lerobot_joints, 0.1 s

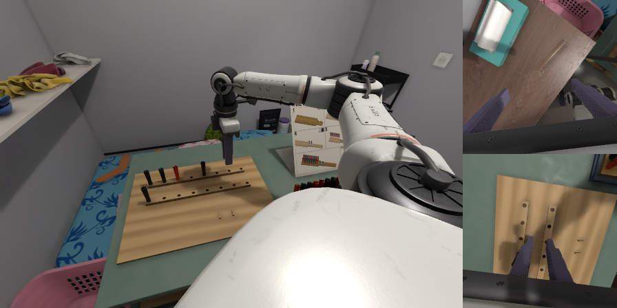R joints 88 78 -88 93 -90 91 -34, 423 -482 891, -2 0 -100, -76 66 2, 26. L joints -42 130 44 82 119 -89 20, 491 385 1043, 0 0 -100, 0 -100 0, 128. Torso joints 327. Base. Head -55 38. Camera 119 -71 1309, 45 -65 -62, -82 -57 0
{"right_j1.pos": 87.9, "right_j2.pos": 78.3, "right_j3.pos": -87.8, "right_j4.pos": 93.2, "right_j5.pos": -90.0, "right_j6.pos": 91.1, "right_j7.pos": -34.1, "right_grip.pos": 20, "left_j1.pos": -42.1, "left_j2.pos": 130.2, "left_j3.pos": 44.0, "left_j4.pos": 81.8, "left_j5.pos": 119.0, "left_j6.pos": -88.9, "left_j7.pos": 19.6, "left_grip.pos": 100, "t1.pos": 327.0, "forward.pos": 0.0, "left.pos": 0.0, "turn_left.pos": 0.0, "pan.pos": -55.0, "tilt.pos": 38.1}

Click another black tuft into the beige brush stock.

{"right_j1.pos": 89.0, "right_j2.pos": 67.5, "right_j3.pos": -90.2, "right_j4.pos": 81.9, "right_j5.pos": -90.2, "right_j6.pos": 89.1, "right_j7.pos": -34.7, "right_grip.pos": 20, "left_j1.pos": -42.1, "left_j2.pos": 130.1, "left_j3.pos": 44.0, "left_j4.pos": 81.8, "left_j5.pos": 119.0, "left_j6.pos": -88.9, "left_j7.pos": 19.6, "left_grip.pos": 100, "t1.pos": 327.4, "forward.pos": -0.3, "left.pos": 0.0, "turn_left.pos": 0.0, "pan.pos": -55.0, "tilt.pos": 38.1}
